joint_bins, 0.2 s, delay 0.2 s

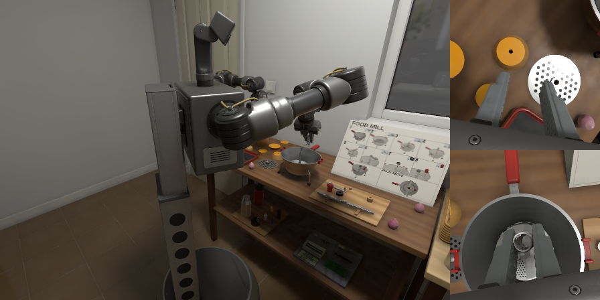R joints 105 6 -104 101 -61 -15 -28, 570 33 205, 44 27 -86, 53 -85 0, 17. L joints 99 56 -98 124 -67 -6 -63, 498 282 174, 29 -25 -93, -64 -76 0, 34. Torso joints 711. Base. Camera -154 -835 623, 28 87 -41, 95 -32 -2

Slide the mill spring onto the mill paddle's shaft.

128 127 128 127 128 128 128 18 128 129 128 128 128 128 127 80 128 128 128 128
